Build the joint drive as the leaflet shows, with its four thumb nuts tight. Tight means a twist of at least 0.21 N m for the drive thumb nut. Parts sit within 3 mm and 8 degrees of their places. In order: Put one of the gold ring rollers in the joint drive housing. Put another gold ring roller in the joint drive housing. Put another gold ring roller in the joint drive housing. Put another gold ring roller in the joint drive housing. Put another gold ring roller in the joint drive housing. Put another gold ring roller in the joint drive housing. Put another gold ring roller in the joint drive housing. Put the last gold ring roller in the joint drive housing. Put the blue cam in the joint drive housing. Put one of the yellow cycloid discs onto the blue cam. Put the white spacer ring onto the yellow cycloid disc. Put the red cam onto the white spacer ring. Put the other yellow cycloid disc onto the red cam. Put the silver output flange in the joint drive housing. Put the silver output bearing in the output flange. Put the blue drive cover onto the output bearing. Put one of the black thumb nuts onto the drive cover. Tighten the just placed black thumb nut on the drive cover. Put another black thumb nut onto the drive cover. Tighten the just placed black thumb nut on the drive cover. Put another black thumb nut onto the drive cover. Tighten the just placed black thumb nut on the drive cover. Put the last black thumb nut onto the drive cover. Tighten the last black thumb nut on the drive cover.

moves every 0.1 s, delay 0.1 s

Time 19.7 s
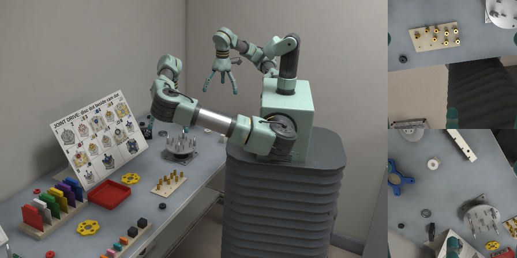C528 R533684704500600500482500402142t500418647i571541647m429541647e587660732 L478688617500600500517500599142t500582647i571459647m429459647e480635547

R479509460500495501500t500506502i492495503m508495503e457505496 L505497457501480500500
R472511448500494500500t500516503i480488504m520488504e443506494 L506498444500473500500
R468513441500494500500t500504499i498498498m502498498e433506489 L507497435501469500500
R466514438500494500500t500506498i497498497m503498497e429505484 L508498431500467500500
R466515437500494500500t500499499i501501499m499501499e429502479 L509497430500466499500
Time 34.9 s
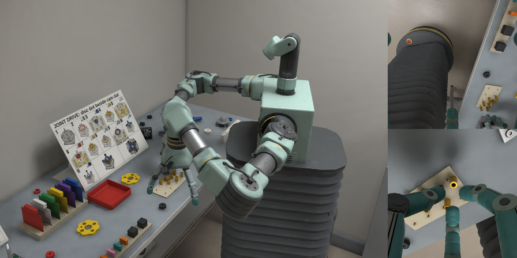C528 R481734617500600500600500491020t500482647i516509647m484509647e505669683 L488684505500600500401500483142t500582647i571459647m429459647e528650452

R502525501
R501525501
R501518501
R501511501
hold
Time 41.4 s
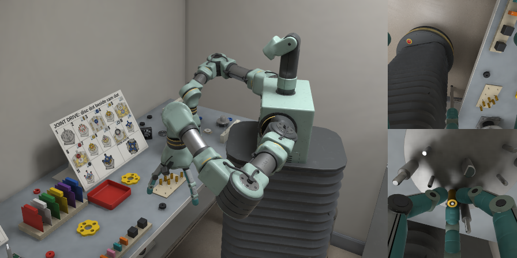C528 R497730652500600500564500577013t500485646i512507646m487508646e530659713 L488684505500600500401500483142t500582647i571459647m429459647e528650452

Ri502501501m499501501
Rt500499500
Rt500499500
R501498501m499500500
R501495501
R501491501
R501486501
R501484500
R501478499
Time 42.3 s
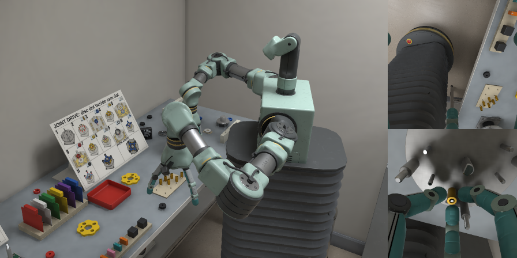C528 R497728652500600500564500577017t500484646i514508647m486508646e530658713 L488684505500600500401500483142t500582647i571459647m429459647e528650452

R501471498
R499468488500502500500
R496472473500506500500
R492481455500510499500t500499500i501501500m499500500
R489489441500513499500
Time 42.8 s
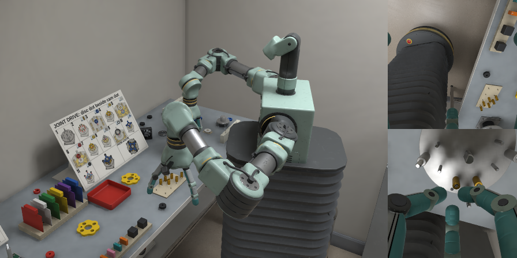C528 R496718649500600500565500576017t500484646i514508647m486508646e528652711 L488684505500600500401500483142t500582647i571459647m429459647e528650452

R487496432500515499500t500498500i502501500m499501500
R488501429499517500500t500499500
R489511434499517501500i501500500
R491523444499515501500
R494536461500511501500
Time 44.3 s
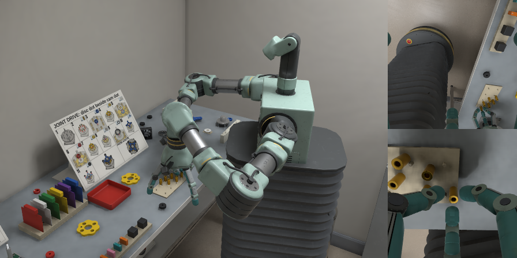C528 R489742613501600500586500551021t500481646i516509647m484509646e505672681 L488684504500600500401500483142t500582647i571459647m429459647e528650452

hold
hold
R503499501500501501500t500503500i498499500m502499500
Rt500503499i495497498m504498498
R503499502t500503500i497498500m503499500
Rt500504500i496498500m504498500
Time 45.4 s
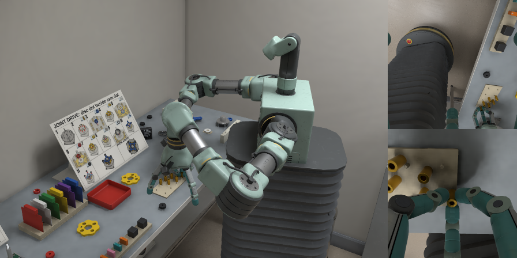C528 R489744613500600500587500550009t500487647i510506647m489507647e505673681 L488684504500600500401500483142t500582647i571459647m429459647e528650452

R502485500t500508495i488493492m511494493
R502470501t500511494i486492491m513492491
R501456502t500510495
R501444506t500506497i491495495m508495496e500466505
R502438512500501500500m507495496e504461510
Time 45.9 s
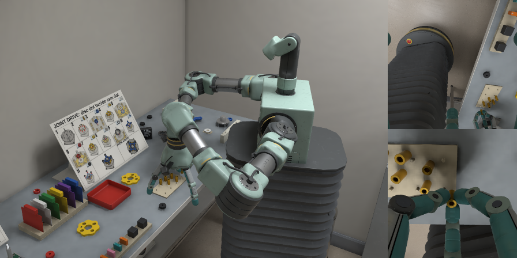C528 R489735614499600500587501550007t500488646i509505646m490506645e505665682 L488684504500600500401500483142t500582647i571459647m429459647e528650452

R502439523500507500500e511464522
R503446535500515500500
R503462550500523500500m509494495
R503478560500528499500
R503492565500531499500m508495495
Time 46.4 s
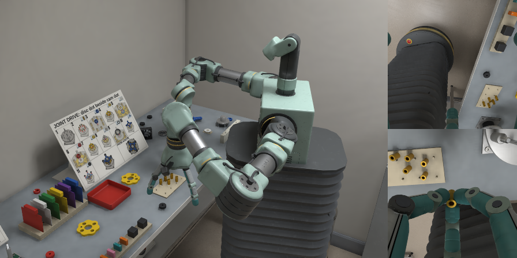C528 R490714625499600500594501535007t500488646i509505646m490506646e512654695 L488684504500600500401500483142t500582647i571459647m429459647e528651452

R503501562500530499500
R503512549500522500500
R502521533
R502525518
R501522508
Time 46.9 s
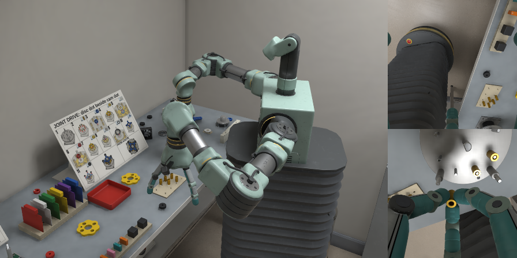C528 R491717646500600500600500504007t500488646i509505646m490506646e524658708 L488684505500600500401500483142t500582647i571459647m429459647e528651452

R501514503
hold
hold
hold
R501499500500501500500
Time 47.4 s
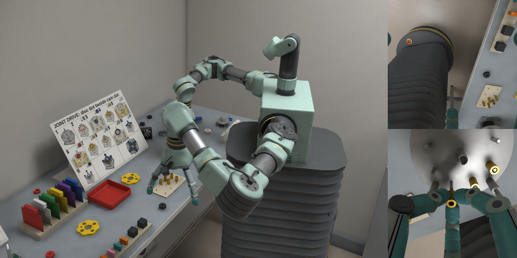C528 R491722647500600500600500504007t500488646i509505646m490506646e524661709 L488684504500600500401500483142t500582647i571459647m429459647e528651452

hold
R501499500
hold
R501500501i492495495m507494496
R501502501
R500504502
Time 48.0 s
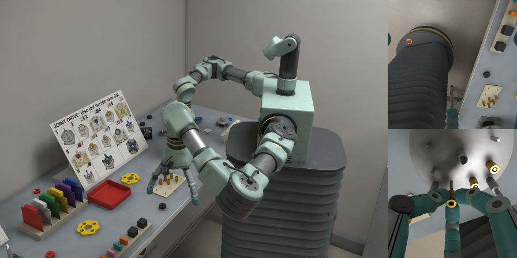C528 R491722647500600500600500503007t500488646i509505646m490506646e524661708 L488684505500600500401500483142t500582647i571459647m429459647e528651452

R500505501
R500505501
R501506501
R501506501
R501506501
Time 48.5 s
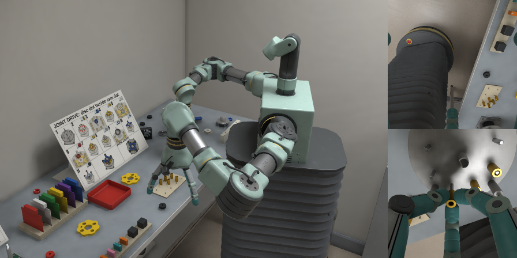C528 R490724647500600500600500503007t500488646i509505646m489506646e524662708 L488684505500600500401500483142t500582647i571459647m429459647e528651452

R501506501
R501507501
R501507500
R501507500
R501506500
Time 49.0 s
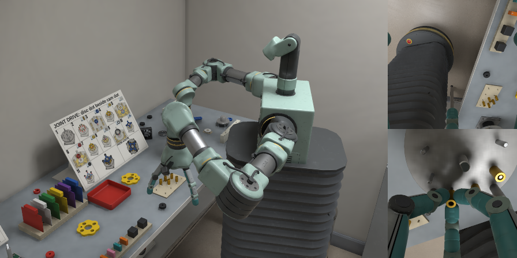C528 R490727647500600500600500503007t500488646i509505646m489506646e524664708 L488684505500600500401500483142t500582647i571459647m429459647e528651452

R501505501
R501504501
hold
hold
hold
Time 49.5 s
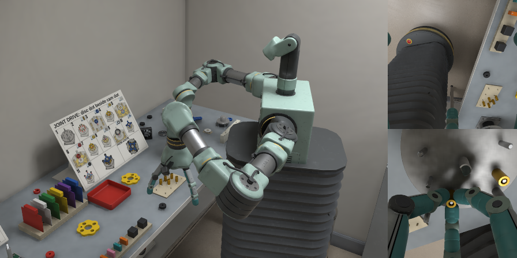C528 R490730647500600500600500503007t500488646i509505646m489506646e524665708 L488684505500600500401500483142t500582647i571459647m429459647e528651452

hold
Rt500504498i496498498m504497498
Rt500500501i499500500m501500500
Rt500498500i501501500m499501500
Rt500497500i502501500m498501500
Rm498501499
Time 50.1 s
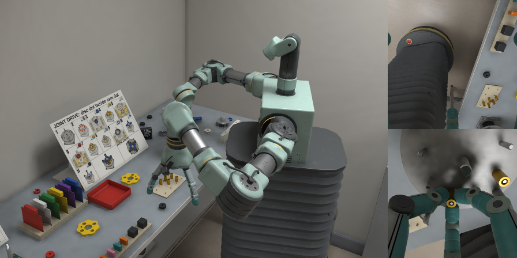C528 R490730647500600500600500503010t500486647i510506647m489507646e524665708 L488684505500600500401500483142t500582647i571459647m429459647e528651452

hold
Ri503501500m499500500
Rm499500501
Ri503502500m499501501
R501498500t500499500
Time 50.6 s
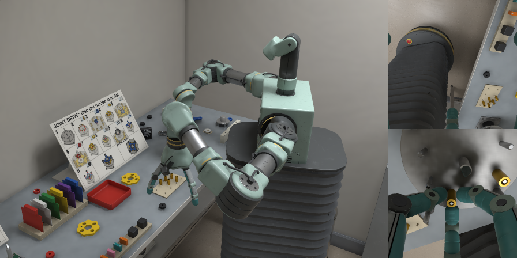C528 R490730647500600500600500503015t500484646i513507646m486507646e524665708 L488684505500600500401500483142t500582647i571459647m429459647e528651452

hold
hold
R501496501
R501491501
R501486501
R502483500
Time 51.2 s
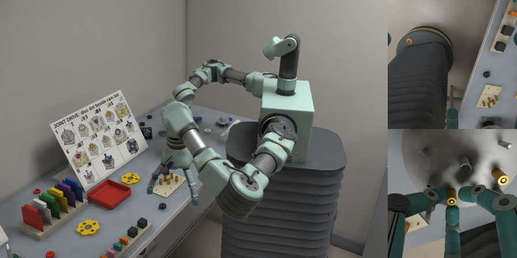C528 R490728647500600500600500503017t500483646i515508646m486508646e524664708 L488684505500600500401500483142t500582647i571459647m429459647e528651452

R502478499
R501470498
R499468487
R496472470
R494481451500499500500t500499500m499501500
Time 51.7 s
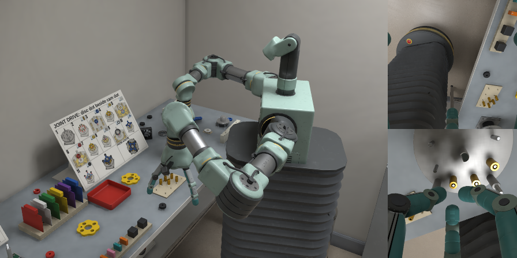C528 R490719645500600500600500503017t500483646i515508646m486508646e524659708 L488684505500600500401500483142t500582647i571459647m429459647e528651452

R492490437
R491496430i501501500m498501500
R490500427t500499500
R492509432500499500500m499500500
R493521440
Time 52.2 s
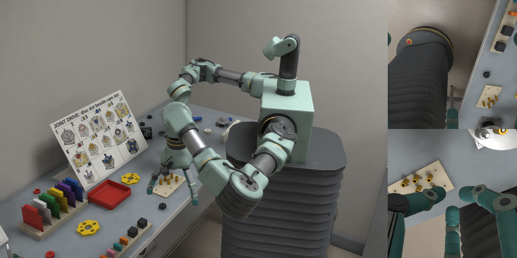C528 R485716617500600501600500504020t500482646i515509646m484509647e505658684 L488684504500600500401500483142t500582647i571459647m429459647e528651452

R496535457
R497546474
R500546489
R501538498499500501500
R501529501
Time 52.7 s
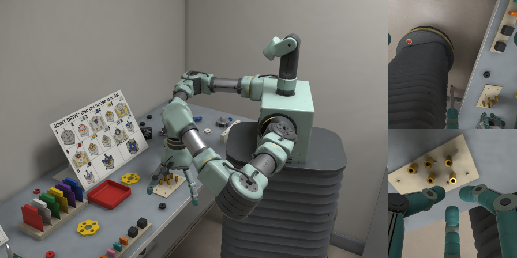C528 R484730605501600501600499505020t500482646i516509646m484509647e501666673 L488684504500600500401500483142t500582647i571459647m429459647e528651452

R501526501
R501526501
R501525500
R501520501
hold
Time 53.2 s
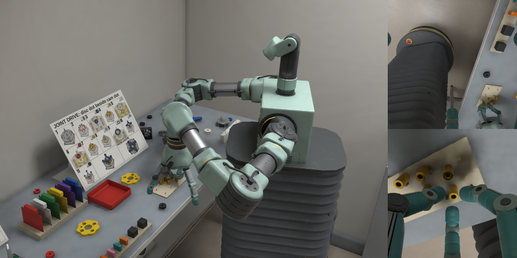C528 R484742605500600500600500505020t500482646i516509646m484509647e502676673 L488684504500600500401500483142t500582647i571459647m429459647e528651452

hold
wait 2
R502499501t500502499i498498499m502499499
R503499501t500505498i494496497m507496497
Rt500504500i496498500m504498500
hold
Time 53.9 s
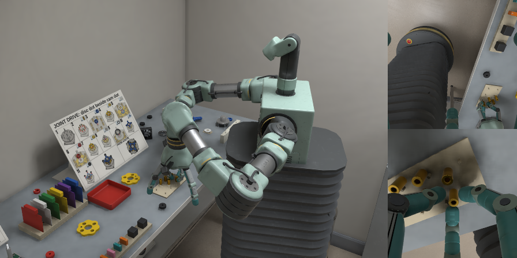C528 R484744606500600500600500505016t500484646i514508646m486508646e502677673 L488684504500600500401500483142t500582647i571459647m429459647e528651452

Rt500502502i499499502m501499502
R501498501t500503501i497498501m503498501
R501493501t500505500i496498500m504498500
R501485501t500501499i499499499m501499499
R501471501t500505497i494496496m506496496
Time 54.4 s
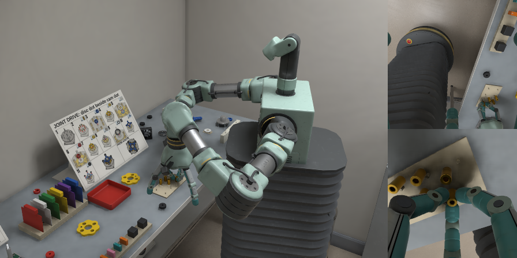C528 R484743606500600500600500505010t500487647i511506648m489506648e502676673 L488684504500600500401500483142t500582647i571459647m429459647e528651452

R501458502t500509495i489493493m511493493
R501445505t500512494i486492491m514492491
R501439511500501500500e501464510
R500439521500507500500
R499446533500514499500t500510495
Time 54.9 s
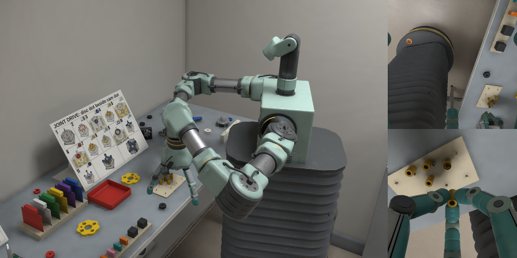C528 R484725607499600500600501504007t500489646i510505646m491506646e502663676 L488684504500600500401500483142t500582647i571459647m429459647e528650452

R498461547500523499500
R498476558500530499500
R498488565500534500500
R497495567500535500500
R497500565500535500500
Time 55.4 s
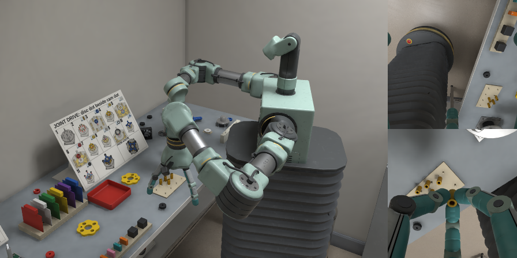C528 R483713624500600500597500475007t500488646i510505646m491506646e509658690 L488684505500600500401500483142t500582647i571459647m429459647e528650452

R498505560500533500500
R499514547500524500500
R499522532
R500524517m512491493
R501521507501501500500
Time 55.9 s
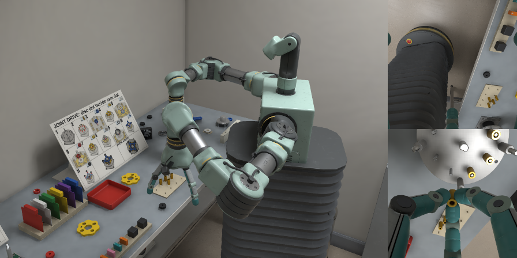C528 R482716646500600499580500439007t500488646i510505646m491506646e521662705 L488684505500600500401500483142t500582647i571459647m429459647e528650452

R501513502
hold
hold
hold
hold
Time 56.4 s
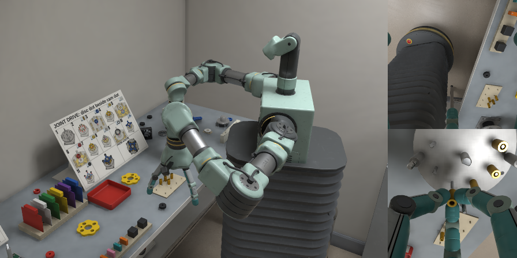C528 R482722648500600500579500439007t500488646i510505646m491505646e522665706 L488684504500600500401500483142t500582647i571459647m429459647e528650452

R501500500i487494492
R501502500
R500504500
R500505501
R501505501
R501506501
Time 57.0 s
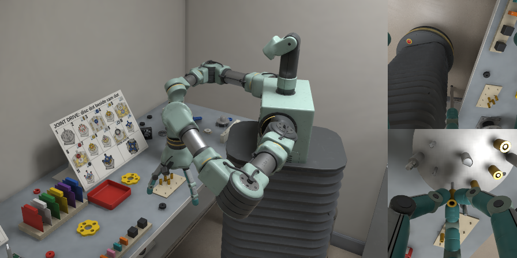C528 R482723648500600500579500439007t500488646i510505646m490505646e522666706 L488684504500600500401500483142t500582647i571459647m429459647e528650452

R501506501
R501506500
R501506500
R501506500
R501506501
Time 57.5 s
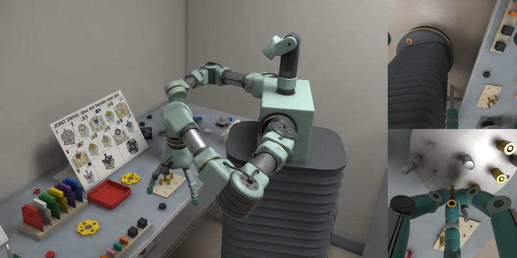C528 R482726648500600500579500439006t500488646i510505646m490505646e522667706 L488684505500600500401500483142t500582647i571459647m429459647e528650452

R501506501
R501506501
R501506501
R501505501i487494494m512491492
hold
